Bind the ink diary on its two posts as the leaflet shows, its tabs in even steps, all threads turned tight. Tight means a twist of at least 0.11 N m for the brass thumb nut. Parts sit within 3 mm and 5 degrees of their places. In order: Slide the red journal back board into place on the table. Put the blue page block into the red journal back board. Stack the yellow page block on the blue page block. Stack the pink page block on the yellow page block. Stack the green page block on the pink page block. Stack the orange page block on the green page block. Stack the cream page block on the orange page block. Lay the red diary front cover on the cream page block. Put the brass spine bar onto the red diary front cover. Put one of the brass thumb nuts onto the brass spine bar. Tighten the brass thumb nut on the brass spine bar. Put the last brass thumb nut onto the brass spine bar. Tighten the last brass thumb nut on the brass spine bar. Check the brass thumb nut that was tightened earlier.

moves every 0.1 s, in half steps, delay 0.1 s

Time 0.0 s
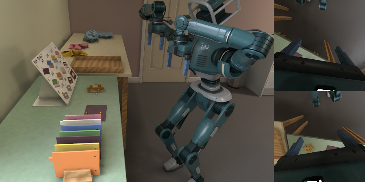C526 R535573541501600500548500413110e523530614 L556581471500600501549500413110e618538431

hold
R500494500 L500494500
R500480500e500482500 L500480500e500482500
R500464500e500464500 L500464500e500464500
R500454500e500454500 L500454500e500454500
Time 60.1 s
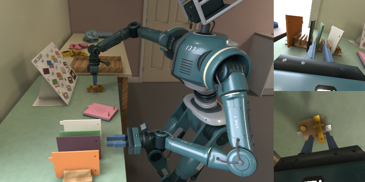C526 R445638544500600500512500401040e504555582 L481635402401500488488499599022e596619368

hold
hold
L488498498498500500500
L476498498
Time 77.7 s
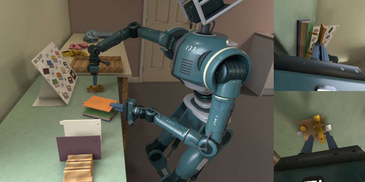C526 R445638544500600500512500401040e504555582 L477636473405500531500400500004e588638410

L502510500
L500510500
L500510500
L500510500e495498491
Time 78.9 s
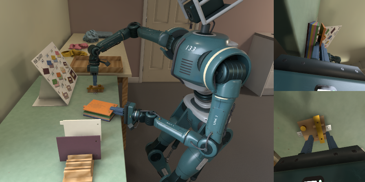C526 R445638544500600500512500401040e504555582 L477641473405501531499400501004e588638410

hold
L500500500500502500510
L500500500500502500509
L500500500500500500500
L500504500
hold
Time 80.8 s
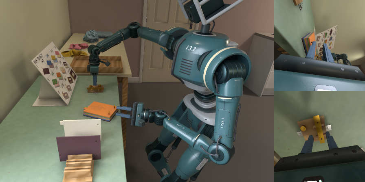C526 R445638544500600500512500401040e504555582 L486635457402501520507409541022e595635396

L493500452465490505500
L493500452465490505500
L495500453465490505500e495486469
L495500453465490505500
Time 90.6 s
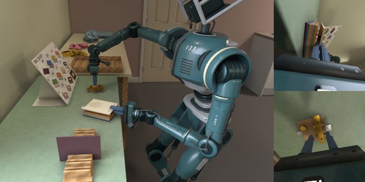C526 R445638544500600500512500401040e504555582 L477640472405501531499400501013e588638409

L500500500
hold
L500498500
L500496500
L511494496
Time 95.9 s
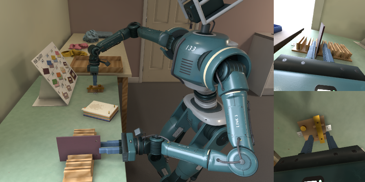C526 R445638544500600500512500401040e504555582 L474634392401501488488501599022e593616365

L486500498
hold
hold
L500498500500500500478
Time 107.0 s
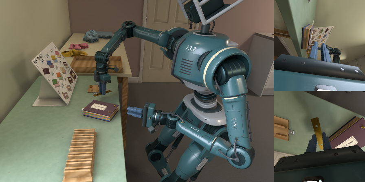C526 R465636504500600500568500426019e493552565 L500630455405501532499400501012e608631389

R540488415500462500500e475488439
R540488415500462500500e477488438
R539488417500462500500e480494436
R539492421500464500500e482496432
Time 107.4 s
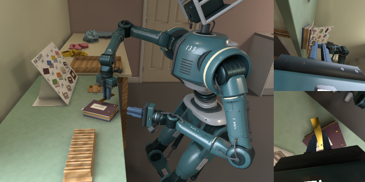C526 R472634488500600500584500446019e489550555 L500630455405501532500400501012e608630389

R530500436500470500500
R522506453498478500500
R512512476498488500500
R504514490
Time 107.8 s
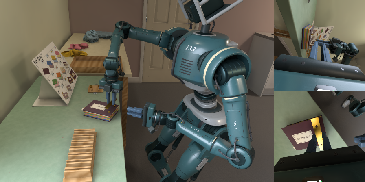C526 R479634473500600500594500467019e486551542 L500631455405501532499400501012e608630389

hold
R500502500
hold
hold
R500502500
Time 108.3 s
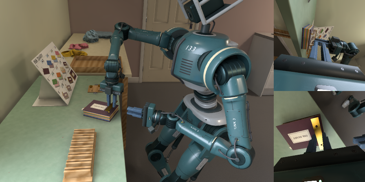C526 R480636473500600500595500468019e486551542 L500630455405501532500400501012e608630389

R500504500
R500508500
R500510500
R500510500
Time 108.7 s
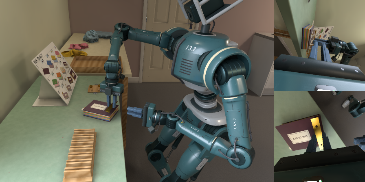C526 R480637473500600500595500468019e486552542 L500631455405501532499400501012e608630389

R500510500
R500510500
R500510500
R498510500
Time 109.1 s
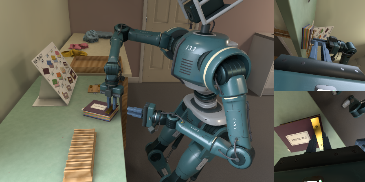C526 R480639473500600500595500468019e486553541 L500631455405501532499400501012e608630389

R500510500
R500510500
R500510500
hold
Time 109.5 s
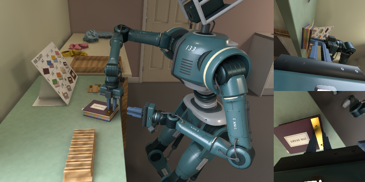C526 R480641473500600499595500468019e486554541 L500630455405501532500400501012e608630389

L500500500
R500506500502500498500
hold
hold
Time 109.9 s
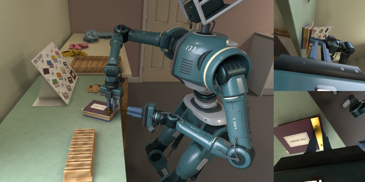C526 R480641473500600500595500468019e486555541 L500630455405501532500400501012e608630389

R496506497500508500500
R493506493500514500500
R488506488500524500500
R484506485500532500500
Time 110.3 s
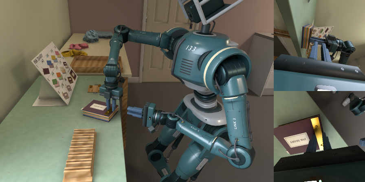C526 R479641472500600500592500462019e485555540 L500630455405501532500400501012e608630389

R482506485500536500500
R480506485500538500500
R480506485500538500500e499498482
R478506484500538500500
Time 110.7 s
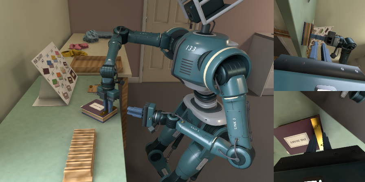C526 R475641468500600500578500437019e485556536 L500630455405501532500400501012e608630389

R476506486500538500500
R476506488500538500500
R475506490500538500500
R475506490500538500500
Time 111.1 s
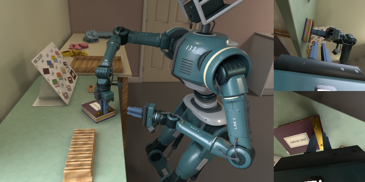C526 R469641465500600500558500419019e485556532 L500630455405501532500400501012e608630389

R475506490500538500500
R473506492500538500500
R473506494500538500500
R472506496500538500500
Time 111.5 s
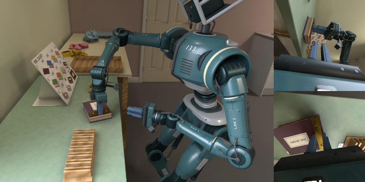C526 R465641463500600500538500407019e485557530 L500630455405501532500400501012e608630389

R472506496500536500500
R472504498500536500500
R478504499500528500500
R486506500500520500510
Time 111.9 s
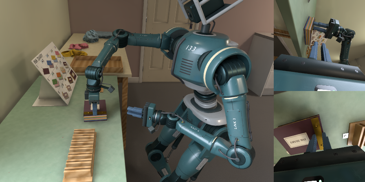C526 R459641462500600500512500401019e485559527 L500630455405501532500400501012e608630389

R494506499500512500507
hold
hold
R500504502
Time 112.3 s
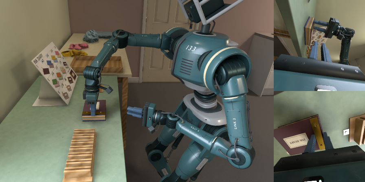C526 R458642462500600500507500400026e485559526 L500630455405501532500400501012e608630389

R500502502
R500500500
R501500496
R499500492
R501500496
R500500502
R499500508
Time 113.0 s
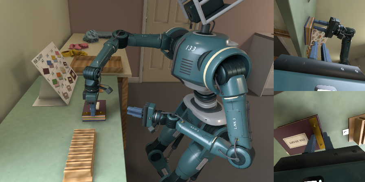C526 R458641461500600500506500400026e485559526 L500630455405501532499400501012e608630389

R498500512
R498500510
R501500508
R500498502
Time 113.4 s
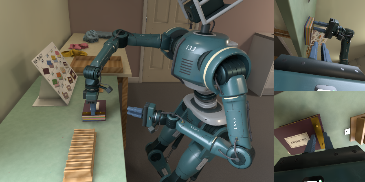C526 R458641463500600500507500400026e485559528 L500630455405501532500400501012e608630389

R500498498
R501496494
R501496492
R501490496
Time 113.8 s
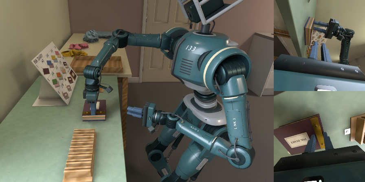C526 R458641463500600500506500400026e485558527 L500630455405501532499400501012e608630389

R500484502
R499478520
R496476540500500500506e502474539
R493484568
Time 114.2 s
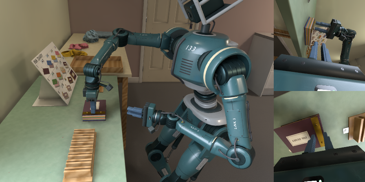C526 R458637465500600500506500400026e485555531 L500630455405501532500400501012e608630389

R493496592
R491502606
R489502608
R491502610
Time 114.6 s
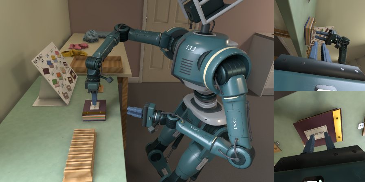C526 R456636482500600500506500400032e486553545 L500630455405501532500400501012e608630389

R491504610
R491506610500502500500e532498578
R491504610e535498572
R491502608e540498569
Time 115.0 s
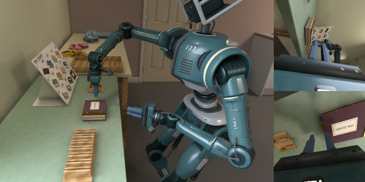C526 R454637509500600499506499400032e495553568 L500630455405501532500400501012e609630389

R491504610
R491504610
R491504610502502500500
R491504610
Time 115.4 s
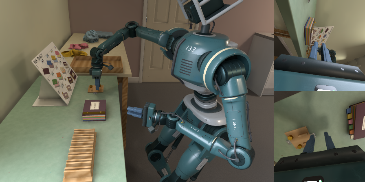C526 R452637533500600499505499400032e504555582 L500630455405501532500400501012e608631388

R491504608
R493510594
R494516576
R495520546
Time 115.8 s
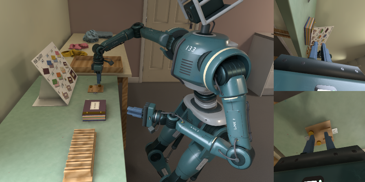C526 R450639554500600500505500400032e512558590 L500630455405501532500400501012e608631388

R497516520e500498500
R499510506
hold
hold
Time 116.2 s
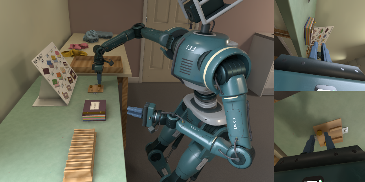C526 R450642559500600500505500400032e512557590 L500630455405501532499400501012e609630389

hold
R500508498 L490500511500498498500
R500518498 L476502523499496496500
R500526500 L455502539499494492500
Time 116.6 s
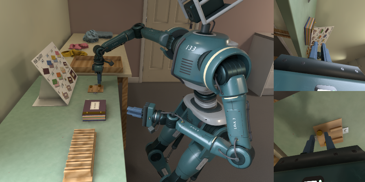C526 R450643559500600500505500400032e512558590 L500630456405501532499400501012e608631389

R500526500 L441502555498492488500
R500522500 L430504568496492487500
R500516500500500498468 L428504570496492487500
R498508500 L428502570498492486500
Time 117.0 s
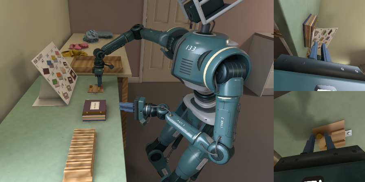C526 R450648559500600500505500400032e510559589 L487631467404509526492400502012e592636400

L428502570498490486500e411500579
L428504570496490485500e406488572
L431504566496492485500e406478566
L440504557498492489500e415472549
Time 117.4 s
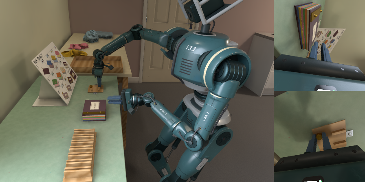C526 R450649559501600500505500400019e510560588 L469632484404520518480402504012e567635421

L454506545499494492500e424468531
L472512526499496494500e451476513
R500498500 L488516512e475488502
R502490500 L497518504
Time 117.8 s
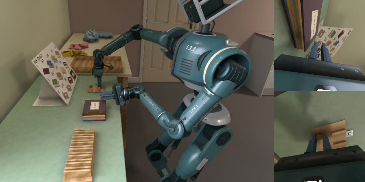C526 R450649559501600500505500400019e510560588 L461634492404526513475403504012e556630425

R500480498 L500516500
R500468486500496500500 L500516500
R501462470500492500500 L500514500
R502468439500486500500 L500510500
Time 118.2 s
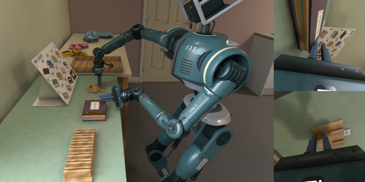C526 R450644557500600500507500400019e510558589 L460638492404526513475403504012e556630425

R500476413500480500500e469486469 L500510500
R498482398500476500500e460482457 L500510500
R499486392500476500500e456486448
R499488391500476500500e456490444
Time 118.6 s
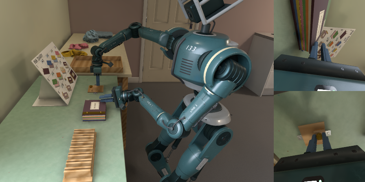C526 R450639538500600500522500402019e502555580 L460638492404525513475403503012e557630425

R499488389500474500500e457490439
R499488391498474500500e458490433
R499488389498474500500
R499486391500474500500
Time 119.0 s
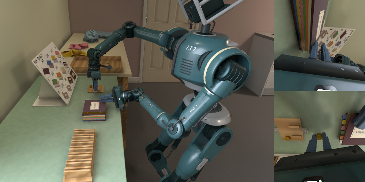C526 R450636514500600500540500408019e493553565 L460638492404525513476403504012e557631425

R501488391500474500500
R499488389500476500500
R499488391500474500500
R499486389498474500500
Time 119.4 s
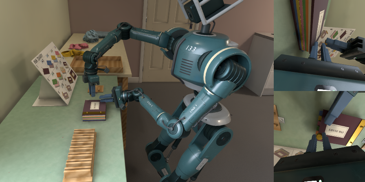C526 R450633490500600501557500418019e487553547 L460638492404525513476403504012e557631425

R499488392498476500500
R499492403500478500500e494502412
R501498417500480500500
R499502445500486502500
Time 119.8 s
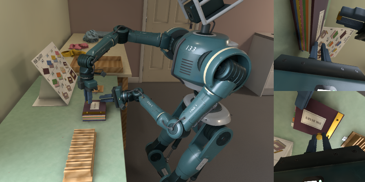C526 R450631470501600500569500428019e485554532 L460638492404525513476403504012e557631425

R498506471
R498504489
hold
hold
